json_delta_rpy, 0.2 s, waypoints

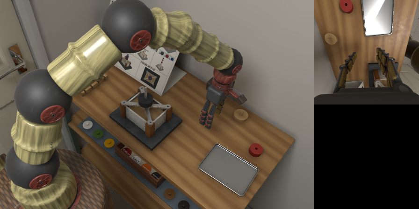R 621 -166 143, -1 1 -100, -100 -3 1, 68. Base. Camera -51 -472 1081, 47 41 -78, 68 -73 3

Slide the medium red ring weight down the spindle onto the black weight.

{"arm": {"position": {"x": 42.7, "y": -94.0, "z": -24.2}, "rotation": {"roll": -0.4, "pitch": -0.8, "yaw": 0.0}}, "base": {"forward": 0.7, "left": -0.1, "turn_left": 0.0}}
